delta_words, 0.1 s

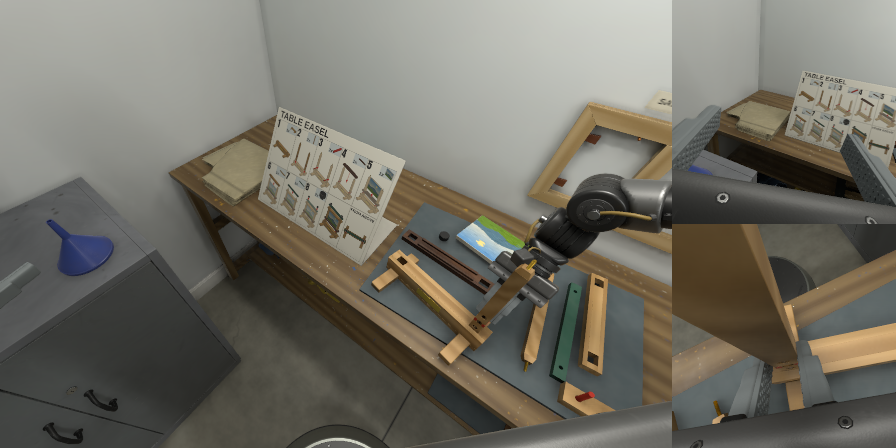R 318 570 261, -51 76 -39, -61 0 79, 23. L -464 319 220, 29 7 95, 95 13 -30, 110. Base. Camera 695, 0 75 66, 100 0 0

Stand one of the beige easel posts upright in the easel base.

R down 1 away 1 tipaway 0 open 17 L right 0 B500500500
